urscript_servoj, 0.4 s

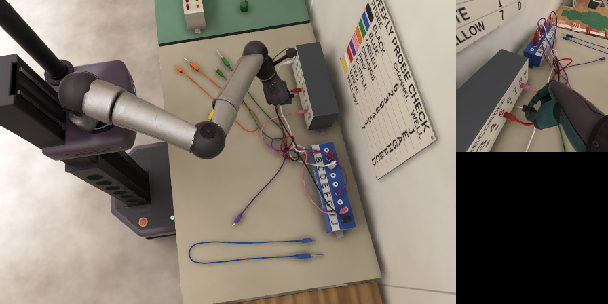R joints 28 97 78 85 50 -87 -19, 662 67 76, 45 24 -86, 8 -97 -23, 0, tips 15 37 124, 16 59 126, 6 45 63, -10 43 56, -22 42 50. Torso joints 840. Base. Camera 422 -490 1168, 0 33 -94, 99 -14 -5
servoj([0.4910, 1.7017, 1.3637, 1.4865, 0.8669, -1.5153, -0.3334])
rq_move(255)
set_thumb([0.015, 0.037, 0.124])
set_index([0.016, 0.059, 0.126])
set_middle([0.006, 0.045, 0.063])
set_ring([-0.010, 0.043, 0.056])
set_little([-0.022, 0.042, 0.050])
set_torso([0.840])
set_base([0.000, 0.000, 0.0000])

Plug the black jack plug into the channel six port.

servoj([0.4475, 1.7380, 1.3613, 1.3869, 0.8618, -1.4970, -0.2899])
set_thumb([0.018, 0.054, 0.118])
set_index([0.019, 0.042, 0.118])
set_little([-0.021, 0.041, 0.051])
set_base([0.000, 0.000, 0.0005])
